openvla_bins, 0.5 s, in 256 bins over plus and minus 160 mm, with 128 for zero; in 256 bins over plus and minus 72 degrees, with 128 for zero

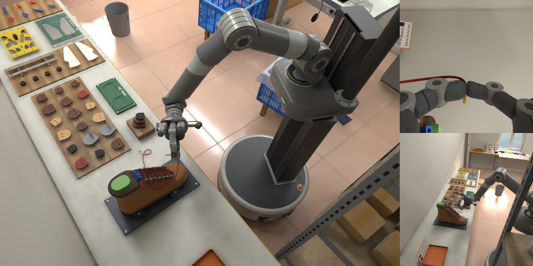R -86 71 962, 6 71 -71, -3 -71 -71, 0, tips 0 -12 158, 30 112 167, 0 8 161, -30 104 171. Base. Camera 1128, 5 -57 -82

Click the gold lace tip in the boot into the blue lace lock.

75 146 136 112 168 71 0 128 128 128 128 128 128 128 128 128 128 128 128 128 128 128
